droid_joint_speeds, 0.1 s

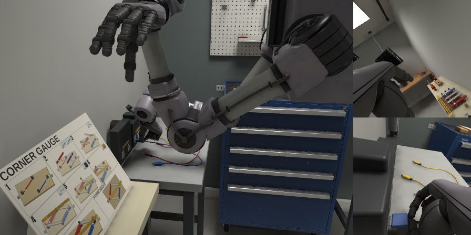R joints 26 1 81 146 101 -66, 568 -288 44, 36 -3 -93, -41 -90 -13, 0, tips 14 36 109, 21 51 110, 5 44 67, -12 41 59, -27 39 54. L joints 48 -5 117 -81 -107 19, 405 406 496, 12 51 -85, -6 -85 -52, 96, tips 15 12 123, 26 -105 124, 5 -106 125, -16 -106 122, -40 -102 103. Torso joints 527. Base. Camera 226 880 571, 16 -93 -32, -99 -17 0

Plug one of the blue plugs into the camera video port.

[0.09, -0.01, -0.11, -0.01, -0.02, 0.02, 1.00, 0.000, 0.000, 0.000, 0.000, -0.008, -0.011, 0.000, 0.000, 0.000, 0.000, 0.000, 0.000, 0.000, 0.000, 0.000, 0.01, 0.00, -0.01, 0.01, 0.00, 0.01, 0.00, 0.000, 0.000, 0.000, 0.000, 0.000, 0.000, 0.000, 0.000, 0.000, 0.000, 0.000, 0.000, 0.000, 0.000, 0.000, 0.000, 0.000, 0.000, 0.00]
